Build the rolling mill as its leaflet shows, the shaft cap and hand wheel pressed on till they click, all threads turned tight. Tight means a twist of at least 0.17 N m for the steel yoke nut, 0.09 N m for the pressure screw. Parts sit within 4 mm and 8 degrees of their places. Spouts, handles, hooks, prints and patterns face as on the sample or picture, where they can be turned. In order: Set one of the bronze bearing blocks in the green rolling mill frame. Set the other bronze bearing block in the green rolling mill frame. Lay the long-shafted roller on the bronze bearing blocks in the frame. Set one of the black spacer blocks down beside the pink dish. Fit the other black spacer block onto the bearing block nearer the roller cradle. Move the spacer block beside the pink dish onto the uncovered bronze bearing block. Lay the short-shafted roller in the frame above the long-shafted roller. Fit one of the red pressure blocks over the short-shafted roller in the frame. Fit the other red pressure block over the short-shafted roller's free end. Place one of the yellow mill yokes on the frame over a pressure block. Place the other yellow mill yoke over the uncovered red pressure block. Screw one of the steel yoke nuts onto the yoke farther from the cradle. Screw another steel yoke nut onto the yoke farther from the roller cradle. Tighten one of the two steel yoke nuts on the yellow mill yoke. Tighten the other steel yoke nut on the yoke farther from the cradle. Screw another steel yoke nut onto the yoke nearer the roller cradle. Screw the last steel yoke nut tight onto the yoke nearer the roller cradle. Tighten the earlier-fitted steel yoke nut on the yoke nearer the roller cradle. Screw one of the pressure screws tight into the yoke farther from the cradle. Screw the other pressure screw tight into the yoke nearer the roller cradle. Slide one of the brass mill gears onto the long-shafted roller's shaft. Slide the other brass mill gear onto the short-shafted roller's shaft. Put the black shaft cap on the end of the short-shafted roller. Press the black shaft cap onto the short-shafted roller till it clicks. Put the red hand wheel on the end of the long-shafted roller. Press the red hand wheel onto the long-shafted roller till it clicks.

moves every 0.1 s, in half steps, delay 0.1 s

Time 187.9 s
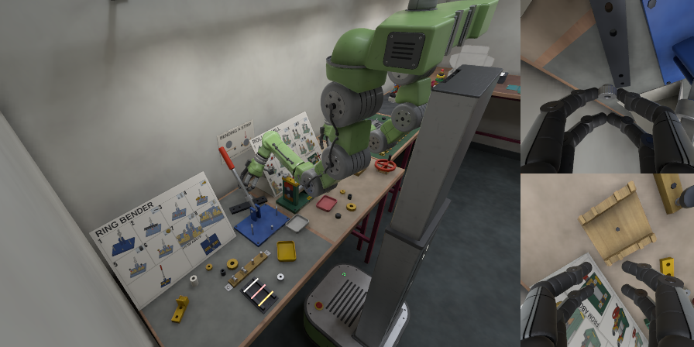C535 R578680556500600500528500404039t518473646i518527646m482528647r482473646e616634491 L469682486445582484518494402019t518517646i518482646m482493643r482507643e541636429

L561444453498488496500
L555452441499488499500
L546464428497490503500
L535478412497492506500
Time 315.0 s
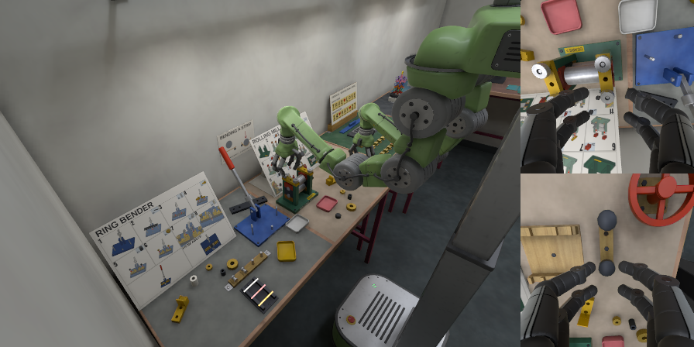C535 R614684531499600500570501429030t518477646i518523646m482522646r482478647e655639468 L515658481497599512422505438049t519533647i518468646m482468646r482532646e565621418

L452504425496468496500
L452506423496468496500
L453504424496468496500
L453504424496468496500
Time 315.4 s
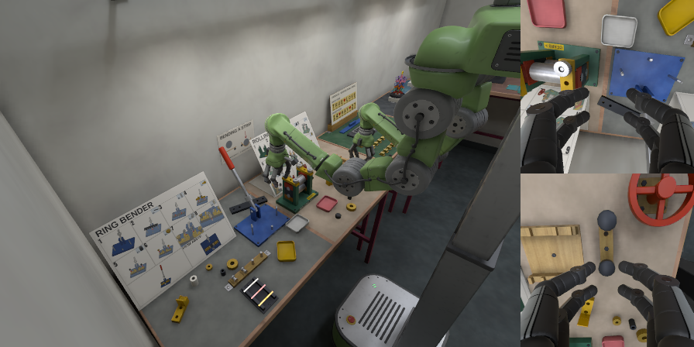C535 R614684531499600500570501429030t518477646i518523646m482522646r482478647e655639468 L505659465498600509439506421049t519533647i518468646m482468646r482532646e563622412

L453508424496468496500
L452508425496468499500
L452508425496468499500
L455510425496468499500
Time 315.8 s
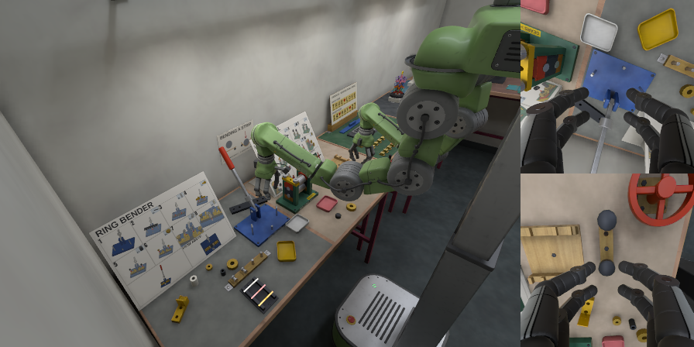C535 R614684531499600500570501429030t518477646i518523646m482522646r482478647e655639468 L495661449499600506459505409049t519533647i518468646m482468646r482532646e559622408

L455514425496468499500
L453514427496468499500
L453518427496470499500
L458522431496470499500
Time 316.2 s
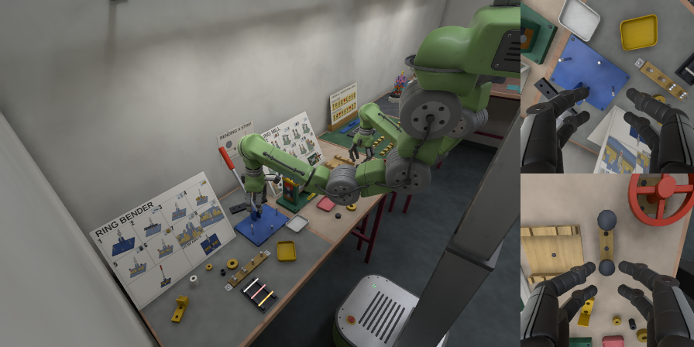C535 R614684531499600500570501429030t518477646i518523646m482522646r482478647e655639468 L484664433500600503482503402049t519533647i518468646m482468646r482532646e554622404

L465526443496476499500
L477526463497484500500
L489518479499492501500
L500508492499496501500
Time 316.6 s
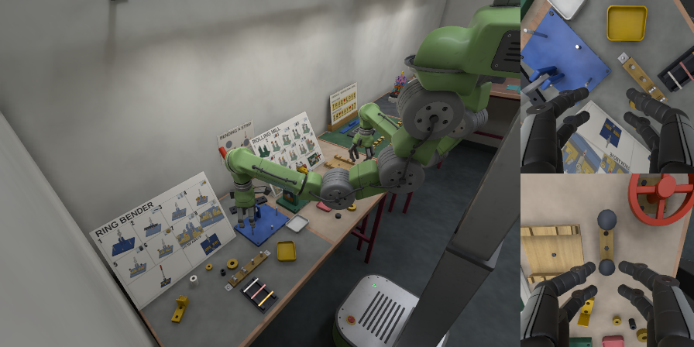C535 R614684531499600500570501429030t518477646i518523646m482522646r482478647e655639468 L476669421501600501500501400049t519533647i518468646m482468646r482532646e549623401

hold
hold
hold
hold
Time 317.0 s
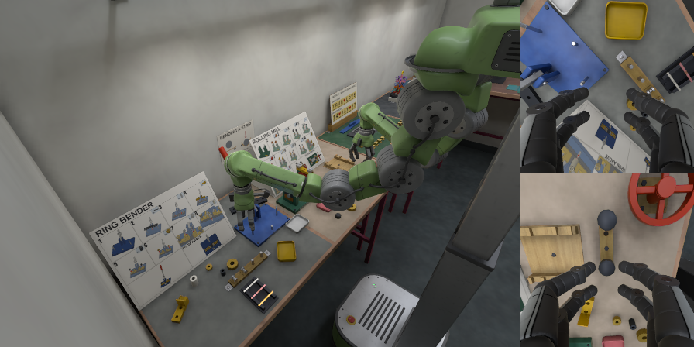C535 R614684531499600500570501429030t518477646i518523646m482522646r482478647e655639468 L476671420500600501502501400049t519533647i518468646m482468646r482532646e549623401

hold
L503498500
L504496501
hold
L503498500
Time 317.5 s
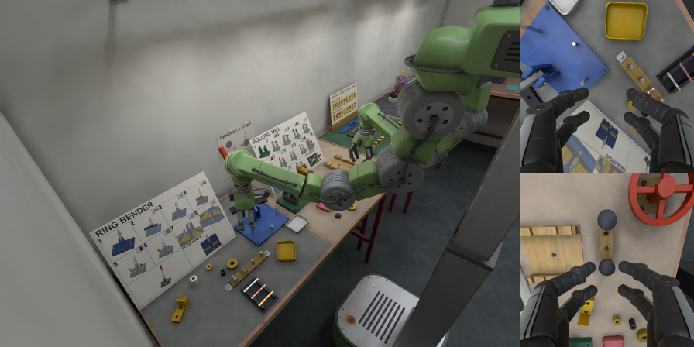C535 R614684531499600500570501429030t518477646i518523646m482522646r482478647e655639468 L476670420500600501502501400049t519533647i518468646m482468646r482532646e549623401

hold
R501500499
R501510499
R501524499
R503532500499498499500
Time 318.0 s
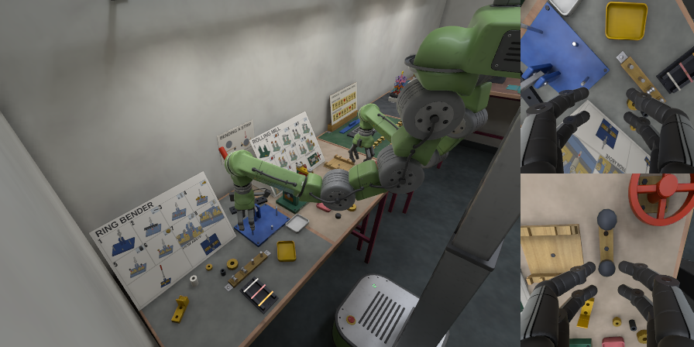C535 R614685531499600500570501429030t518477646i518523646m482522646r482478647e655640468 L476670420500600501501501400049t519533647i518468646m482468646r482532646e549623401

R503536500
R503532500501500499500
R503526500
R501514499
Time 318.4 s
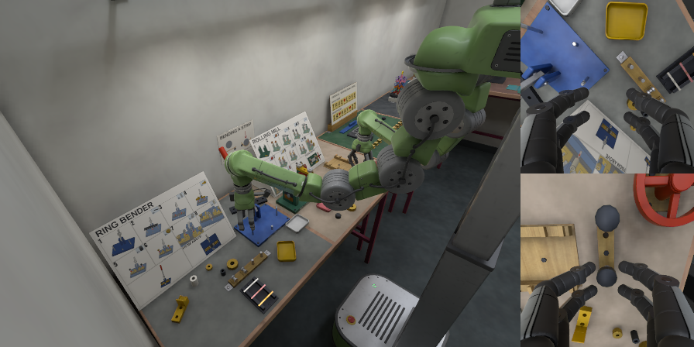C535 R614693531501600500571499429030t518477646i518523646m482522646r482478647e655640467 L476670420500600501501501400049t519533647i518468646m482468646r482532646e549623401

hold
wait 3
Rt500502500i500498500m500498500r500503500
Rt500508500i500492500m500492500r500508500
Rt500511500i500488500m500489500r500512500
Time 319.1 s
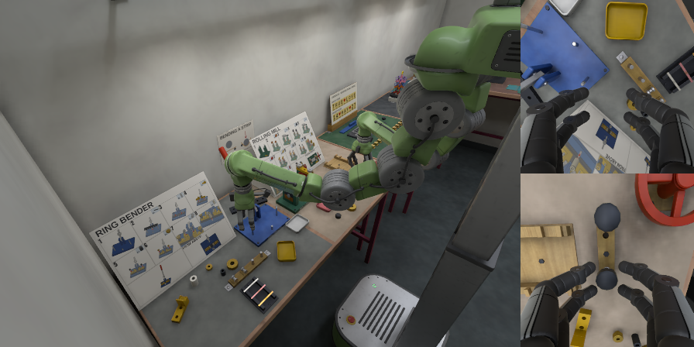C535 R614694531500600500571500429029t518478646i518523646m482522646r482478647e655641467 L476670420500600501501501400049t519533647i518468646m482468646r482532646e549623401

Rt500505500i500494500m500495500r500505500
Rt500503499i500494498m500494498r500507498
Rt500501500i500498500m500498500r500502500
Rt500501500i500499500m500499500r500502500
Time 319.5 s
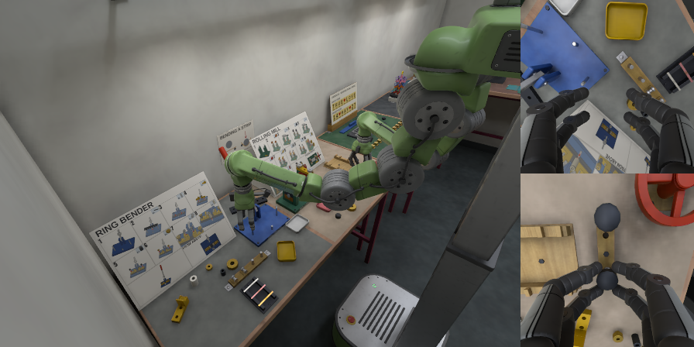C535 R614694531500600500571500429011t518486646i518513646m482514646r482487646e655641467 L476670420500600501501501400049t519533647i518468646m482468646r482532646e549623401

Rt500503499i500495498m500495499r500506498
Rt500507497i500489496m500490496r500511495
Rt500508497i500488495m500489495r500512495
R503496500i500489496
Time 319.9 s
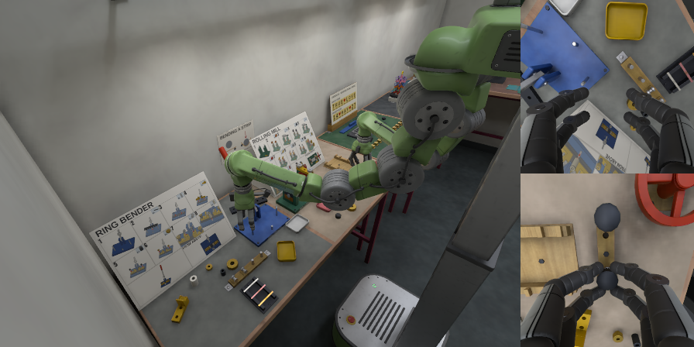C535 R614694531500600500571500429006t518489645i518511645m482510645r482491645e655641467 L476670420500600501501501400049t519533647i518468646m482468646r482532646e549623401

R503478500m500492497
R500456497t500506498i500490496m500492497r500509496
R488432492499496501500i500490496r500510496
R474418484499490501500m500492497
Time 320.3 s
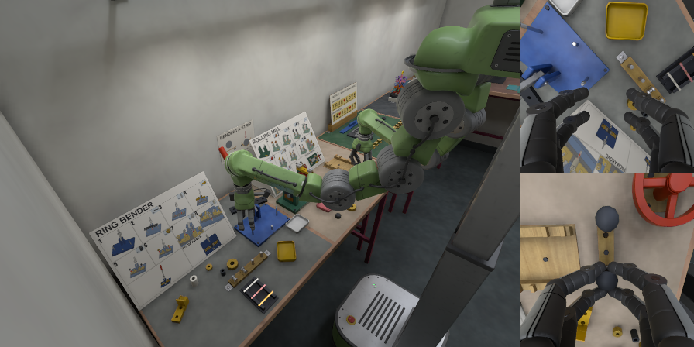C535 R614689531500600500571500429002t519491645i518509645m482508644r482492645e655640467 L476670420500600500501500400049t519533647i518468646m482468646r482532646e549623401

R454420473500482500500
R435430464500476500500
R425440457499472499500
R421448456499470499500
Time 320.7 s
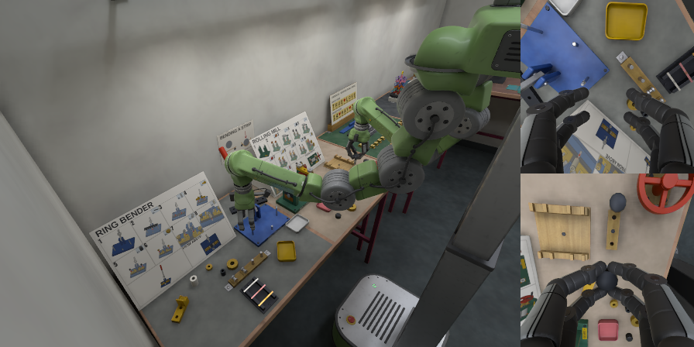C535 R604673526500600501578500438001t519492645i518508645m482508644r482492645e651636470 L476670420500600500502500400049t519533647i518468646m482468646r482532646e549623401

R419454455499470501500
R420458453499470501500t499505498i500490496m500492497r500511496
R420462453499470501500
R420464453499470501500
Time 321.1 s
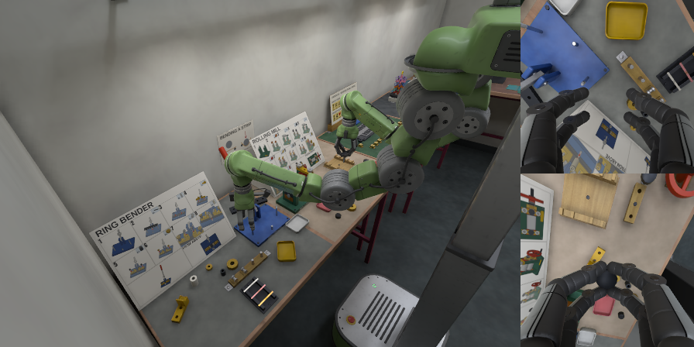C535 R587664516501600500590500457000t520493645i518508645m482506644r482493645e644629472 L476670420500600500501500400049t519533647i518468646m482468646r482532646e549623401

R419466452499470501500
R418468453499468501500m500493497r500509495
R418470453499468501500t499503499i500492497m500494498r500508496
R418472453500470503500m500495498r500508497
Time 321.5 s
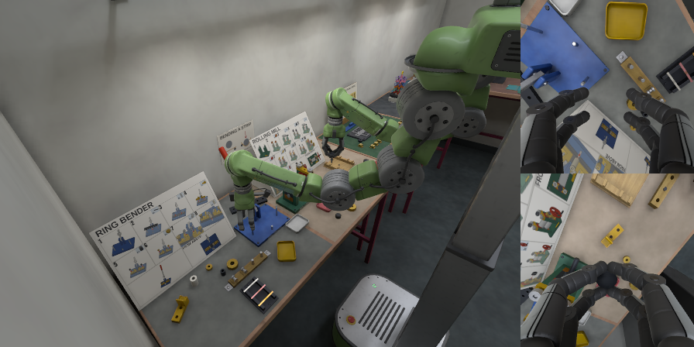C535 R569657506501600500598499478000t520493645i518508645m482506644r482493646e633622474 L476670420500600500501500400049t519533647i518468646m482468646r482532646e549623401

R419474452500470503500i500493497r500508497
R419476452499470501500t499503499m500496498r500507497
R418478453499468501500t499502500i500495498m500497499r500506498
R418482453500468503500t499501500m500498499r500505498 L503498500
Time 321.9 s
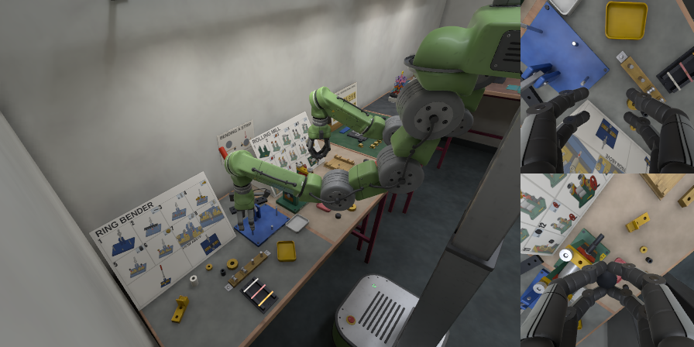C535 R551652496501600500600499501000t520493645i518508645m482506645r482492646e619616473 L476670420500600500501500400049t519533647i518468646m482468646r482532646e549623401

R418486453500468503500i500496499m500499500r500504499
R420494453500470503500t499500500i500497499r500503499
R422506455500470503500i500498499m500500501r500502499
R431520460500474503500t499499500i500499499m500501500r500501499
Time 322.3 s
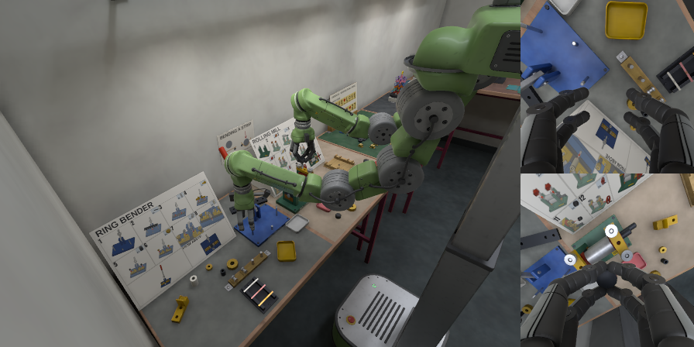C535 R532649486501600500597499524000t520493646i518508646m482507645r482492646e604611471 L476671420500600501501500400049t519533647i518468646m482468646r482532646e549623401

R454528473500482503500i500499500
R478532488500490503500m500501500
R494522497m500501501r500501500
Ri500498499m500499500r500502499
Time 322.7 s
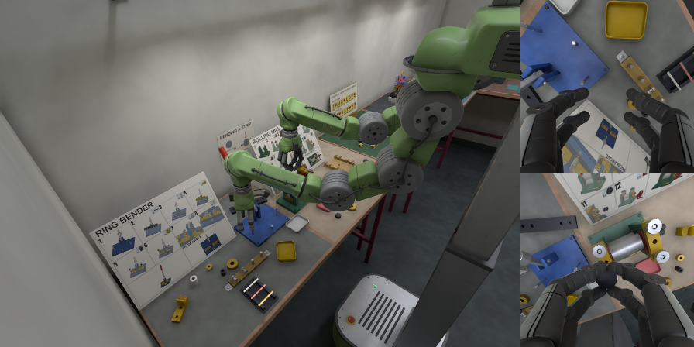C535 R521655480501600500592499538001t520492646i518509646m482507645r482491646e595609469 L476671420500600501501501400049t519533647i518468646m482468646r482532646e550623401

Rt499501500
Rm500499500r500502499
hold
Rt499500500i500499500m500501500
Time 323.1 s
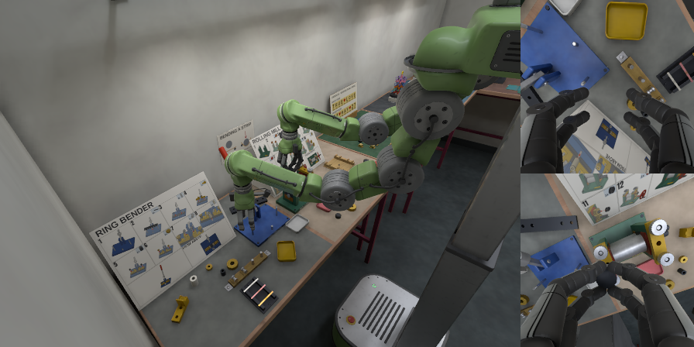C535 R521656480500600500592500538001t520492646i518509646m482507645r482491646e596610469 L476670420500600501501501400049t519533647i518468646m482468646r482532646e550623401

R506498500r500501500
R507498501
Ri500499500
hold
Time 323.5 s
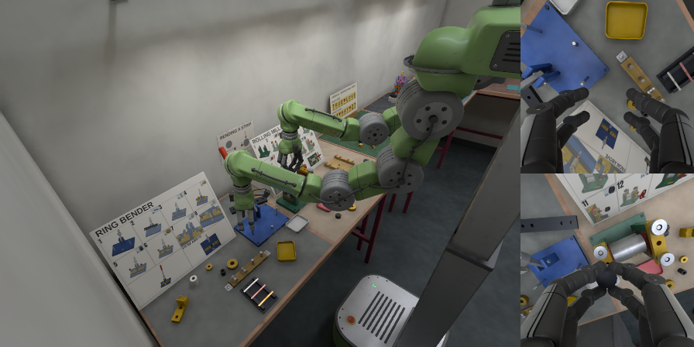C535 R521656480500600500592500538002t520492646i518509646m482508646r482491646e596610469 L476671420500600501502501400049t519533647i518468646m482468646r482532646e549623401

Rr500501500
hold
R504498498500496500500t499499501
R505500494500490500500
